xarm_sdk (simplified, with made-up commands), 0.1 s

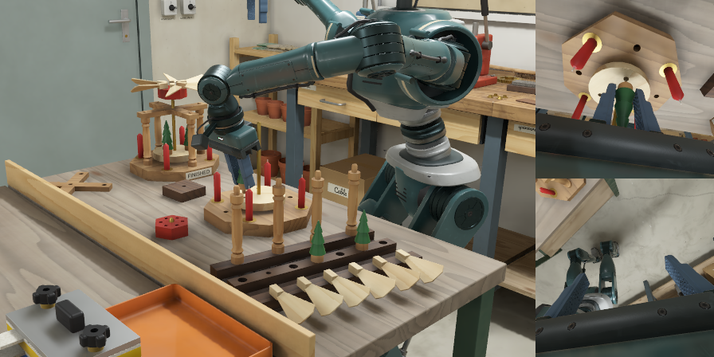R 304 -325 360, 0 0 -100, 0 -100 0, 110. L 487 237 86, -27 -12 -96, 41 -91 0, 26. Base. Camera 787 1428 500, -27 -91 -32, -96 28 1
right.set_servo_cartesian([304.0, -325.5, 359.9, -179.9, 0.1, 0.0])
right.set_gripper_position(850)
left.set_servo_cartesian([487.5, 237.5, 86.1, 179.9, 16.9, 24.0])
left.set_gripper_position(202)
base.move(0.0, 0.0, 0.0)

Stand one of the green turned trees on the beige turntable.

right.set_servo_cartesian([304.1, -325.4, 359.9, -179.9, 0.1, 0.0])
left.set_servo_cartesian([488.7, 238.2, 79.1, 180.0, 16.9, 24.0])
left.set_gripper_position(0)
